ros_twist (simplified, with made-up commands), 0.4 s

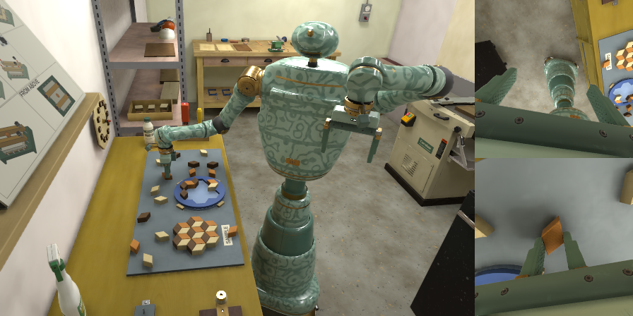R 211 -581 42, 0 0 -100, -88 -47 0, 29. L 481 200 502, 0 0 -100, 0 -100 0, 110. Base. Camera 1299 205 935, -80 -31 -52, -39 92 4

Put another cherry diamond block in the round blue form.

right_twist: {linear: {x: 0.000, y: 0.003, z: 0.051}, angular: {x: 0.00, y: 0.00, z: 0.00}}
right_gripper: {position: 0.021}
left_twist: {linear: {x: 0.000, y: 0.000, z: 0.000}, angular: {x: 0.00, y: 0.00, z: 0.00}}
left_gripper: {position: 0.110}
cmd_vel: {linear: {x: 0.000, y: 0.000}, angular: {z: 0.000}}
